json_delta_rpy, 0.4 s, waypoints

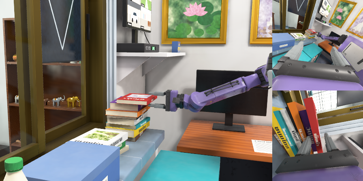R 299 -749 181, 72 -69 0, 0 0 100, 46. L 493 92 377, -21 -97 -7, -96 20 21, 94. Camera 963 394 410, -45 -88 -14, -89 45 1

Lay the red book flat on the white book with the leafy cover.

{"right": {"position": {"x": 17.4, "y": -16.8, "z": -0.2}}, "left": {"position": {"x": 0.3, "y": -0.3, "z": -0.3}}}
